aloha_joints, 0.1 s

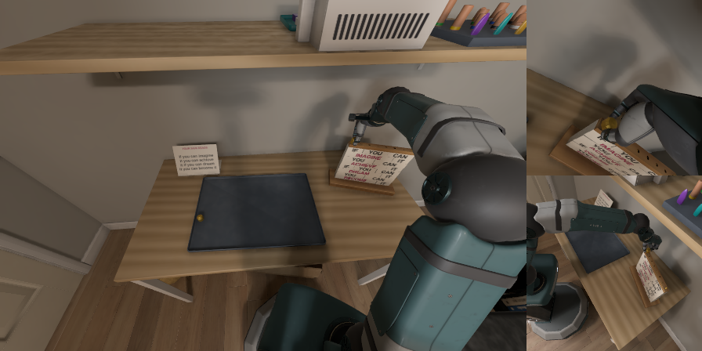R joints -10 23 81 38 0, 683 122 1008, 0 0 -100, 99 17 0, 12, tips 14 28 125, 15 64 126, 6 45 72. Torso joints 487. Base. Head 26 49. Camera 11 207 1437, 60 28 -75, 43 -90 0
[-0.170, 0.403, 1.420, 0.669, 0.001, 0.12, 0.014, 0.028, 0.125, 0.015, 0.064, 0.126, 0.006, 0.045, 0.072, 0.487, 0.000, 0.000, 0.000, 0.445, 0.848]

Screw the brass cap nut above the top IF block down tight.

[-0.170, 0.403, 1.418, 0.671, 0.001, 0.18, 0.014, 0.024, 0.125, 0.016, 0.068, 0.126, 0.006, 0.045, 0.071, 0.487, 0.000, 0.000, 0.000, 0.446, 0.848]
